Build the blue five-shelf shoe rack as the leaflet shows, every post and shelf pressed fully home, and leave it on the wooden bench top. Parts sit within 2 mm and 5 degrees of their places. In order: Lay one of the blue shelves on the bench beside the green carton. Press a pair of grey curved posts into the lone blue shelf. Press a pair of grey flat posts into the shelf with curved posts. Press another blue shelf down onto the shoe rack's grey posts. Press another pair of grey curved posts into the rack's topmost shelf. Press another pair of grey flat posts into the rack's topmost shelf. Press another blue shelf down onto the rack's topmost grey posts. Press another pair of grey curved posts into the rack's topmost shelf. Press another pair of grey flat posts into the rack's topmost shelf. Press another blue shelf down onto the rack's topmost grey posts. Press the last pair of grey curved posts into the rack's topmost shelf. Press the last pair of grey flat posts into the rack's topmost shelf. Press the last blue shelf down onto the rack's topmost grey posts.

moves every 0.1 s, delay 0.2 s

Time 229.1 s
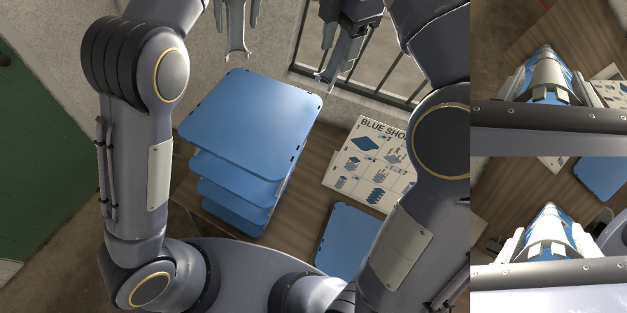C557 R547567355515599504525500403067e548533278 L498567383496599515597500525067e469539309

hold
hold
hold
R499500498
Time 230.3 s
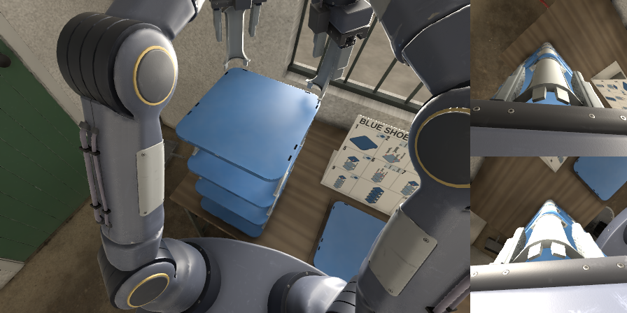C557 R544571354515599504527500404067e547532276 L497570381496599515597500525067e466536305

hold
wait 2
R500500498 L500499499
L499499499
L499499499
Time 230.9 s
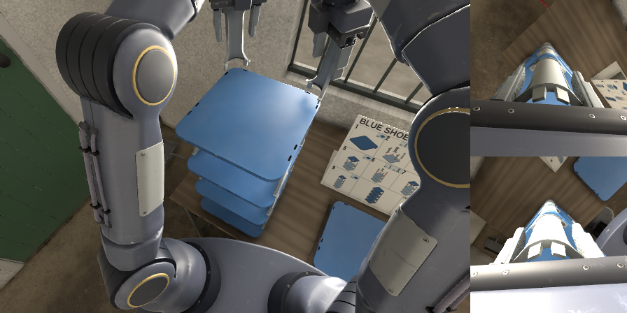C557 R544571354515599504527499404067e547532276 L497570381496599515597500525067e466536305

hold
hold
R500504498 L500505498500499500500
R500509497 L500510498
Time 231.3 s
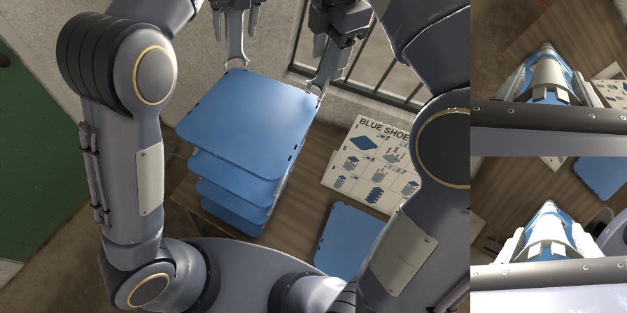C557 R544571354515599504527499404067e547532276 L497570381496599515597500525067e466536305

R500510498 L500510498
R500507498 L500507499
R500504499
hold
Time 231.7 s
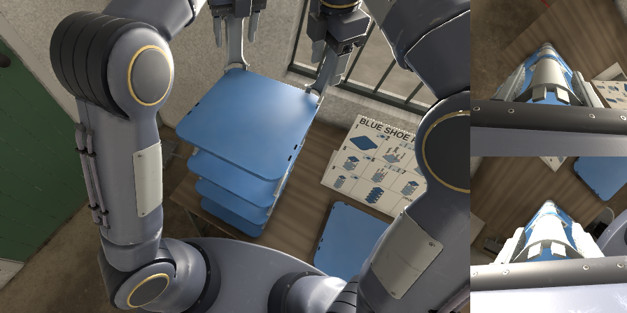C557 R544574353516599504527500404067e548532275 L497574381496599515597500526067e465536304

hold
R500499499 L501497499
R500494499 L501493499
R500493499 L500492499500500501500
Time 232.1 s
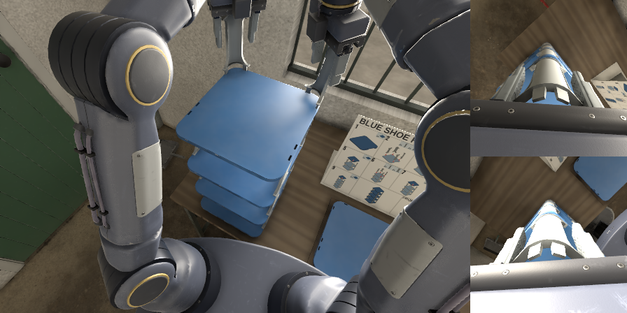C557 R544574354516599504527499404067e548532276 L497574381496599515597500526067e465536305

hold
hold
hold
R500502499 L501502499
